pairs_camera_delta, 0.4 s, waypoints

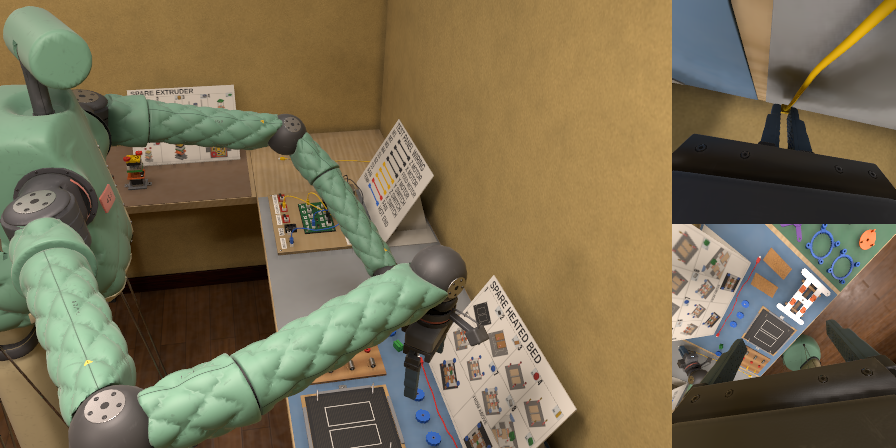R 153 248 1085, -2 82 57, -49 49 -72, 110. L 312 227 1834, 79 38 48, -22 -55 80, 11. Base. Camera 1246, 2 -83 -56

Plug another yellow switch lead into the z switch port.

R: position x=-1 y=-1 z=+0 | L: position x=-55 y=-116 z=-21 rotation rx=-4.2 ry=-22.9 rz=-4.0 grip=-11 | base forward=+0 left=+0 turn_left=+0.0
